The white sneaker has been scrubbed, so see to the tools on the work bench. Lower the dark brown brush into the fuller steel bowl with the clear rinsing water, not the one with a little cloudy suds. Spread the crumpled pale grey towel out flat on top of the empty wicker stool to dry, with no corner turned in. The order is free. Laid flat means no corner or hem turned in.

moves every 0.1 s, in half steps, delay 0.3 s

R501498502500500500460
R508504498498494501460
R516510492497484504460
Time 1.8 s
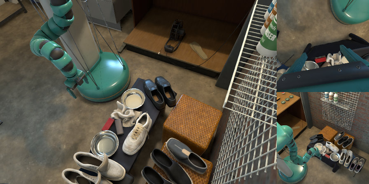C556 R397715406500600500547500588110e353655438

R528516488495474507460
R534518483494468510460
R536520482494466510468e545516478
R538520481494466510500e545518482
R538520481492466511500e546518486
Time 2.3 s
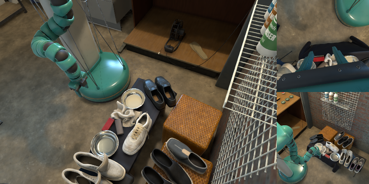C556 R401718404497600498535503594052e356655435

R538520478492464511500e546520488
R539520480492464511500e544516489
R538520481492464511500e543518492
R538520481494464510500e541516493
R540522482493466508500e539514494
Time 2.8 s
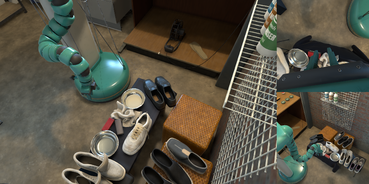C556 R411724398489599490502510599030e369659430

R540520482491464509500e541518497
R538520481492464511500e540516495
R539520480494464510500e538514495
R541520479493464508500e538518499
R539520480493466508500e536516500
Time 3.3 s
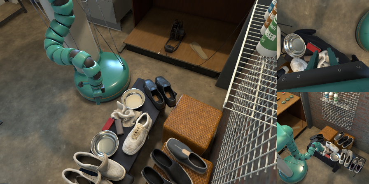C556 R421730392484597480468515594030e380664428

R540520482491466509500e534514501
R542518481491464509500e536520504
R541518479493464508500e534518501
R542518481493464508500e530510498
R542518481493464508500
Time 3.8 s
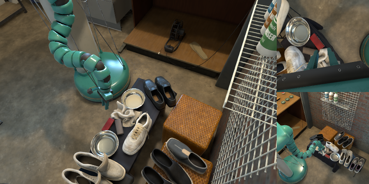C556 R432737386484594469438515577030e391668427

R541520479493464508500
R542518481491464509500
R544518480491464509500e531522509
R545518482493464508500e530526512
R543520483493466508500
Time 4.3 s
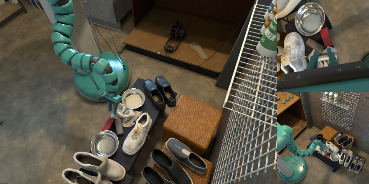C556 R442743380487590459415511552030e400671426

R542518481493464508500
R541518484493464508500
R540518482493466508500
R534516487495472507500
R527510491496478504500
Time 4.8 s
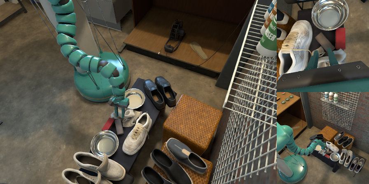C556 R454749374494587451402505521030e409676428

R515504495496486502500
hold
hold
hold
hold
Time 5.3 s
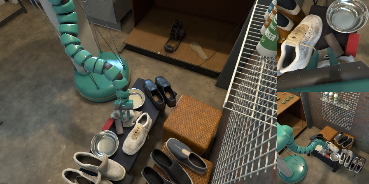C556 R461753371500585447400500500030e414678428

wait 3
R501516493
R504538485
R507552483
R508554485
R504548494498500501500
R500536500
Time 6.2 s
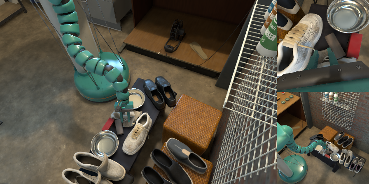C556 R461757369500585447400500501030e417680429

R500526504
R500520504
R502510504
hold
hold
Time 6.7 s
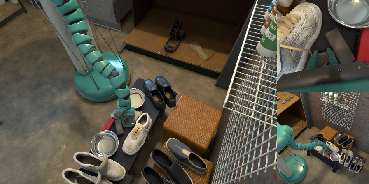C556 R461769367499585447400499501030e427685434

hold
R502500504500500500495
hold
hold
hold
R499500503502500499495
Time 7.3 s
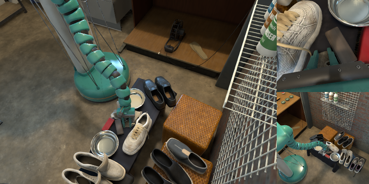C556 R462770367499584446400499500030e429685435

hold
R499500503500500500495
hold
R501500502500500500495
hold
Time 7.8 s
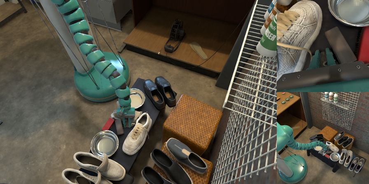C556 R462770368500585447400500500021e428685434

R502500504502500499496
hold
R501500502500502500497
hold
hold
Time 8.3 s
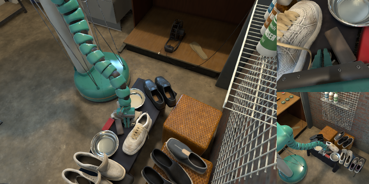C556 R461770368500585447400499500008e428685434

hold
hold
R502476504497500499500
R502454508493500499500
R503434510490500498500
R502420513488500499500e453466479
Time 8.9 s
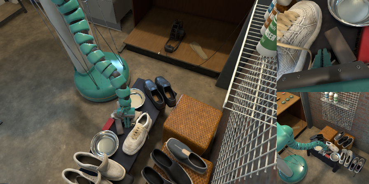C556 R462770368499585447400499501005e429685435

R503408514487500500500
R504400516485500501500
R502394517482500500500
R502392517480500501500e478474505
R504392516478502500500e483494520
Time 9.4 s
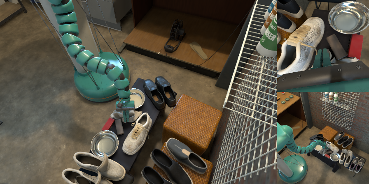C556 R462749371500578437400500500005e414676430

R505388515475502499500e491502527
R503386514473502500504e496494522
R503386514473502500500e499492521
R503386514471502501500e504486516
R502386513471502501500e506488517
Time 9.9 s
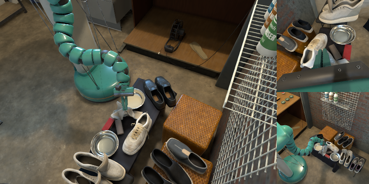C556 R463723375500566425400500500004e410672433

R501386511471500501500e508490516
R501386511470500499500e511494517
R500384509470502499500e514500520
R502384508470502499500e520504521
R503384505471502501500e523504520
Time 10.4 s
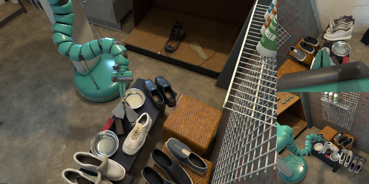C556 R464693379500546411400500499004e410669437

R506384504473502500500e532500515
R513384500478502500500e545496513
R524388495484502499500e563492513
R533394490488504499500e581488515
R542400486493504499500e598480516
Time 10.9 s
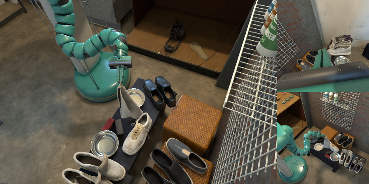C556 R465664380500523403400500500004e415669442

R549404482498504501500e608470520
R553406480500504500500e616460522
R554408482e613448520
R555408481500502500500e598434504
R555408479502502499500e587422490
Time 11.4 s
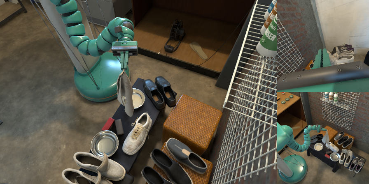C556 R475637376496516401400499504003e439664445

R555408479502502499500e580418489
R553408480502502499500
R554408482502502499500
R554408482502502499500
R554410482
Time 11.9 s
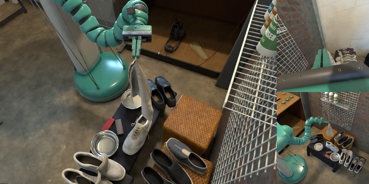C556 R490613369493518402400500507003e465646446

R549418482500500500500
R537436488501500497500
R523456493499500498500
R510474497
R503490501
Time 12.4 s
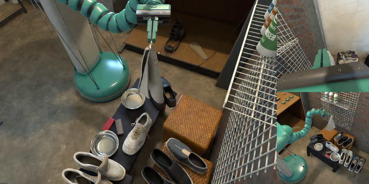C556 R504591363489520403401499511003e483621445

hold
hold
hold
hold
hold
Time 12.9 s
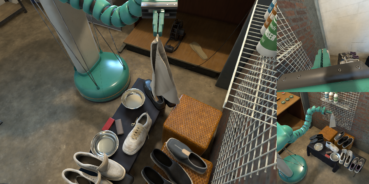C556 R507585361490520403401500511003e486614446

R498496505
hold
hold
hold
hold
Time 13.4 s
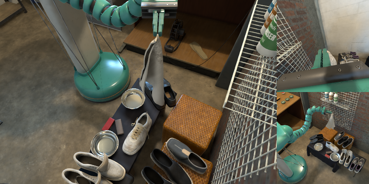C556 R507585361490520403401500511003e486614446

hold
hold
hold
hold
hold
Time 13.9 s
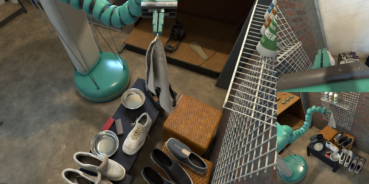C556 R507585361489520403401500511003e486614446

hold
hold
hold
hold
hold
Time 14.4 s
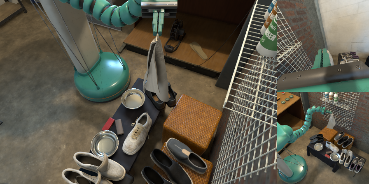C556 R507585361489520403401500511003e486614446

hold
R499498503
R499502503
R499510503e500510500
R499518503e500516500
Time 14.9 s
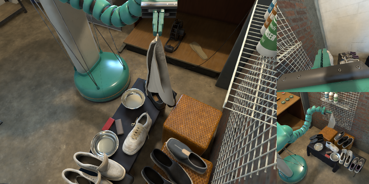C556 R507585361489520403401500511003e486614446

R499522503e504524500
R497526504e504530500
R499536503e500538500
R500542504500500500500e503542501
R499546503e502546499
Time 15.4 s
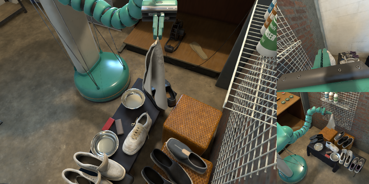C556 R507590361489520403401500511003e486620446

R498544501e499546498
R499542503e500544500
R499544503e500546500
R500542504e503544501
R499536503e503540501
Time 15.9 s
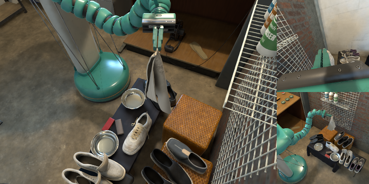C556 R507601361489521403401500511003e486630446

R499536503e500538500
R499540503e500542500
R499544503e500546500
R499544503e500546500
R499540503e503544501
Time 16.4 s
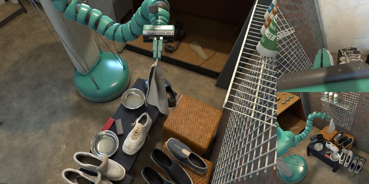C556 R507613361489521403401500511003e486643446

R497540504e503544501
R496544502e502546499
R499546503e503546501
R499544503e503546501
R499544503e502548499
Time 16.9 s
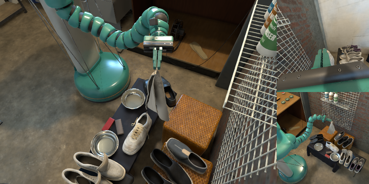C556 R507624361489521403401500511003e486653446

R498534501e502538499
R499536503e503538501
R500542504e501542502
R501546502e500548500
R499544503e504548500
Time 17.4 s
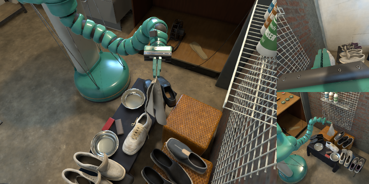C556 R507636361489521403401500511003e486665446

R498540501e502544499
R499540503e500542500
R499542503e500544500
R499542503e503546501
R498544501e502546499
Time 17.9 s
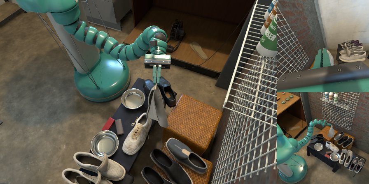C556 R507649361489521403401500511003e486677446

R499542503e500544500
R499540503e503542501
R499542503e503546501
R499544503e500548500
R499540503e500542500
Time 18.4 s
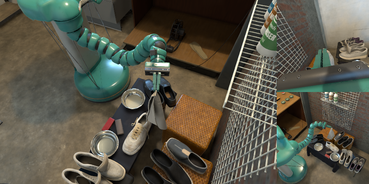C556 R507661361489521403401500511003e486689446

R499536503e503538501
R499538503e503540501
R501542502e500546500
R501540502e500544500
R498534501e502538499
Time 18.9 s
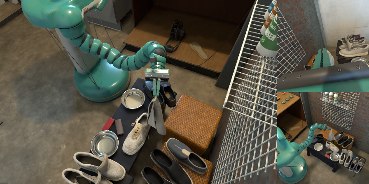C556 R507672362489521403401500511003e486701446

R498528501e504532500
R499520503e503524501
R499514503e503516501
R499508503
hold
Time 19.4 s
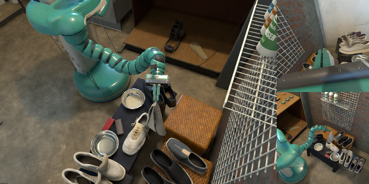C556 R507683361489521403401500511003e486711446

hold
hold
hold
hold
hold
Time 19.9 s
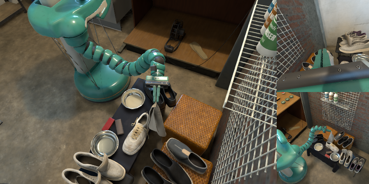C556 R507685362489521403401500511003e486714446

hold
hold
hold
hold
hold
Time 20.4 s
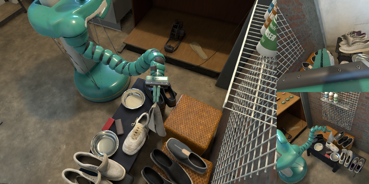C556 R507685362489521403401500511003e486714446

hold
hold
hold
hold
hold
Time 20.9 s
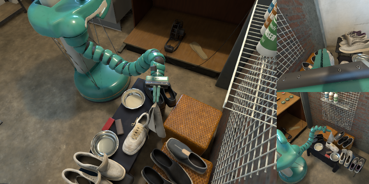C556 R507685362489521403401500511003e486714446

hold
hold
hold
hold
hold
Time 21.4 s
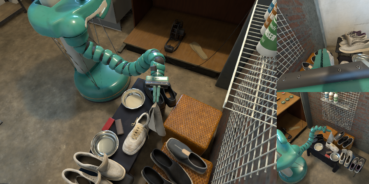C556 R507685362489521403401500511003e486714446

hold
hold
hold
hold
hold
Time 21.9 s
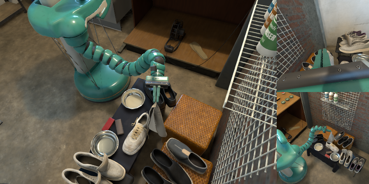C556 R507685362489521403401500511003e486714446

hold
hold
hold
hold
hold
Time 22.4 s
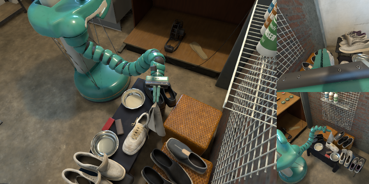C556 R507685362489521403401500511003e486714446

hold
hold
hold
hold
hold
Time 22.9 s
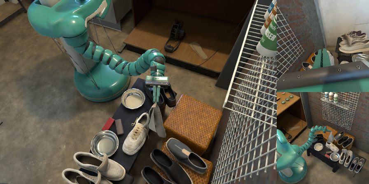C556 R507685362489521403401500511003e486714446

hold
hold
hold
hold
hold
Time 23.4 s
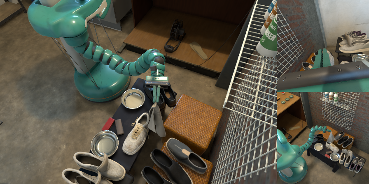C556 R507685362489521403401500511003e486714446

hold
hold
hold
hold
hold
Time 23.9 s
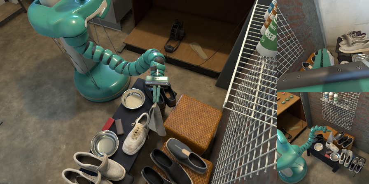C556 R507685362489521403401500511003e486714446

hold
hold
hold
hold
hold
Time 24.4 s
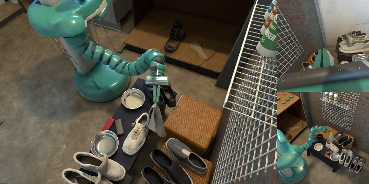C556 R507685362489521403401500511003e486714446

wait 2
R507514523502500499500
R515532544506500499500
R533542548506500499500
R547544541508498498500
R559544533508496498500
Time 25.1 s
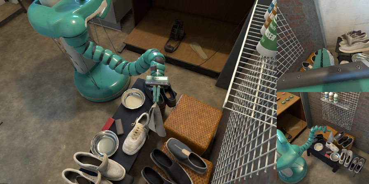C556 R507686363490521403401500511003e486715447

R565542528506494499500
R569542526507492501500
R568538524506490499500
R570540523506490499500
R570542523506488499500
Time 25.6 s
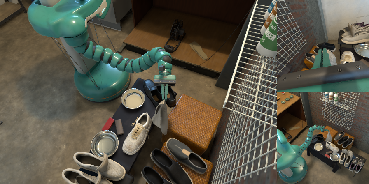C556 R523700373492528404400500508003e493717458

R570546523507486501500
R569546521506482499500
R570550523507480501500
R567552522507476501500
R566552520507474501500
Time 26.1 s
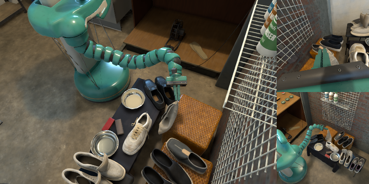C556 R539710378500533406400499500003e497716462

R566556520507472501500
R564558521507470501504
R564556520507468501500
R561556519507468501500
R560554521507470501500
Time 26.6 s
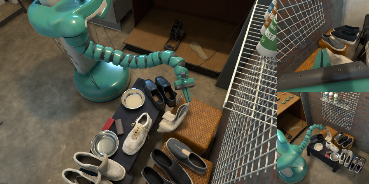C556 R558725383518539410402499479003e499720463

R555552520507470501500
R552548519504470500500
R544546516503474501500
R542542517503474501500
R537538515502474499500
